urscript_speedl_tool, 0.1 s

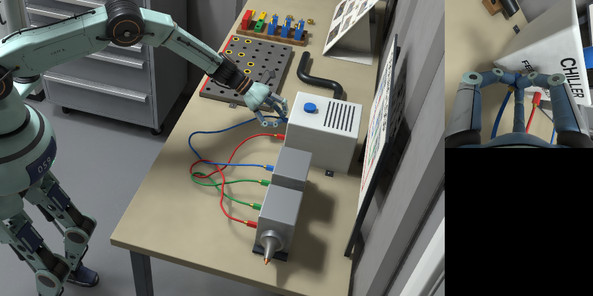R 238 990 1181, 80 50 -32, -11 -40 -91, 9, tips 0 -16 132, 4 3 129, -14 9 133. Base. Camera 1053, 3 69 72, 100 -4 0

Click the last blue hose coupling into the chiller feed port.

speedl(in_tool([0.007, -0.001, 0.011, 0.00, 0.00, 0.00]), a=5)
rq_move(255)
set_thumb([0.000, 0.020, -0.020])
set_index([-0.013, -0.001, -0.014])
set_middle([0.019, -0.011, -0.019])
set_base([0.000, 0.000, 0.00])
